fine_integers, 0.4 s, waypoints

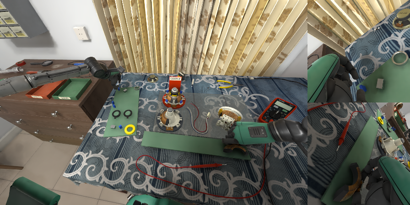R 437 -183 14, 20 7 -98, -17 99 3, 12, tips 17 28 106, 18 65 107, 6 44 69, -10 40 62, -21 40 56. L 612 414 53, 5 2 -100, -97 -23 -6, 11, tips 17 -28 107, 18 -65 108, 6 -43 74, -10 -40 66, -21 -39 60. Base. Head 18 36. Camera 172 27 473, 63 25 -73, 30 -95 -6
43675,-18320,1379,-2419,29229,729,1152,1699,2779,10593,1824,6493,10744,633,4368,6907,-977,3966,6160,-2083,3962,5579,61233,41377,5279,-24223,19209,-403,1093,1740,-2848,10656,1753,-6547,10753,615,-4335,7418,-970,-4022,6608,-2135,-3907,5963,0,0,0,3149,6274

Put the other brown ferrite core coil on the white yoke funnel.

43584,-18358,2932,-2420,29239,734,0,1900,4602,9801,2052,4684,9742,634,4371,6424,-969,4054,5688,-2118,4070,5236,61991,43139,4075,-24206,19173,-513,1130,1744,-2826,10681,1698,-6577,10819,610,-4317,7471,-974,-3998,6667,-2125,-3912,6005,9,2,1,3142,6272
